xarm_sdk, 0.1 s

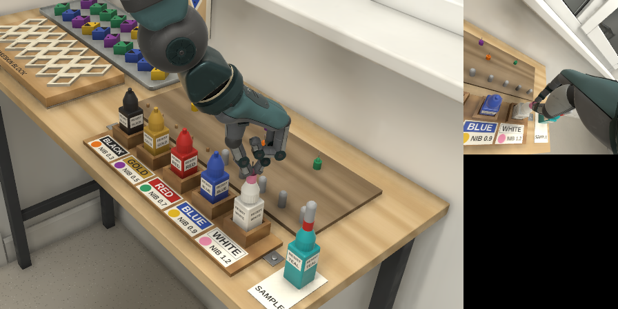R 596 -122 130, 1 1 -100, 96 -27 0, 0, tips 14 39 123, 16 55 125, 6 43 70. Camera 206 -633 606, 46 67 -58, 84 -53 6
arm.set_servo_cartesian([596.1, -122.1, 130.4, 179.7, -0.8, 74.4])
arm.set_gripper_position(0)
arm.move_thumb(14.4, 38.9, 123.4)
arm.move_index(16.2, 54.8, 125.0)
arm.move_middle(6.3, 43.5, 70.4)

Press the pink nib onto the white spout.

arm.set_servo_cartesian([592.8, -120.8, 112.8, 180.1, -0.7, 74.4])
arm.move_thumb(15.8, 48.1, 120.3)
arm.move_index(17.9, 44.6, 121.1)
arm.move_middle(6.3, 43.5, 67.4)
